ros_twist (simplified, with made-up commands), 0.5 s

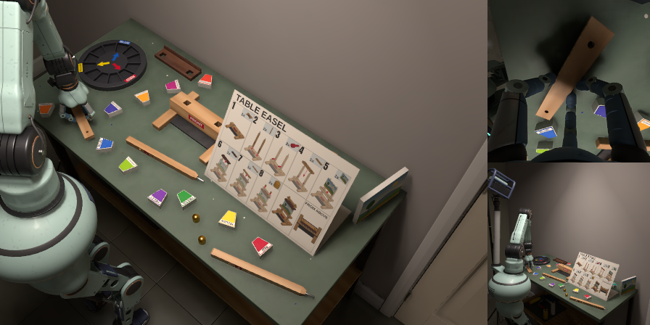R 277 243 24, 2 0 -100, 94 -33 2, 29, tips 0 -30 147, 14 13 143, -13 13 143. Base. Camera -184 -900 1304, 43 39 -81, 67 -75 0

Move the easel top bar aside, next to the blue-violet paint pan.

twist: {linear: {x: 0.001, y: -0.001, z: -0.017}, angular: {x: 0.00, y: 0.00, z: 0.00}}
gripper: {position: 0.014}
thumb: {thumb_x: 0.000, thumb_y: 0.000, thumb_z: 0.000}
index: {index_x: 0.000, index_y: 0.000, index_z: 0.000}
middle: {middle_x: 0.000, middle_y: 0.000, middle_z: 0.000}
cmd_vel: {linear: {x: 0.000, y: 0.000}, angular: {z: 0.000}}
